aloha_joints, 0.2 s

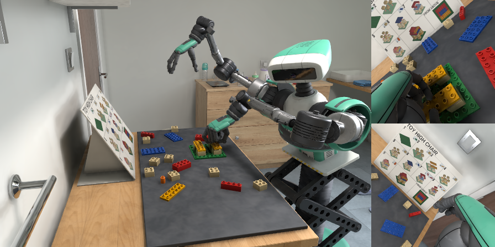R joints 143 54 -76 87 -92 103 -148, 535 -277 317, 0 -1 -100, 100 0 0, 96, tips 15 -12 123, 21 106 124, 4 106 125, -13 107 122, -28 104 102. L joints 119 25 -89 117 63 -85 83, 487 -45 41, 5 -2 -100, -98 19 -6, 8, tips 18 -31 104, 18 -64 106, 6 -45 63, -10 -43 56, -22 -42 51. Torso joints 120. Base. Camera 980 948 513, -33 -89 -32, -94 35 -1
[2.078, 0.445, -1.546, 2.049, 1.097, -1.482, 1.450, 0.08, 0.018, -0.031, 0.104, 0.018, -0.064, 0.106, 0.006, -0.045, 0.063, -0.010, -0.043, 0.056, -0.022, -0.042, 0.051, 2.492, 0.937, -1.325, 1.511, -1.603, 1.794, -2.580, 1.00, 0.015, -0.012, 0.123, 0.021, 0.106, 0.124, 0.004, 0.106, 0.125, -0.013, 0.107, 0.122, -0.028, 0.104, 0.102, 0.120, 0.000, 0.000, 0.000]

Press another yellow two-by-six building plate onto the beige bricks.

[2.044, 0.431, -1.565, 2.006, 1.127, -1.464, 1.414, 0.00, 0.019, -0.042, 0.101, 0.020, -0.052, 0.103, 0.006, -0.044, 0.063, -0.010, -0.043, 0.056, -0.021, -0.041, 0.051, 2.492, 0.928, -1.327, 1.490, -1.606, 1.792, -2.591, 1.00, 0.015, -0.012, 0.123, 0.021, 0.106, 0.124, 0.004, 0.106, 0.125, -0.013, 0.107, 0.122, -0.028, 0.104, 0.102, 0.119, 0.000, 0.000, 0.000]
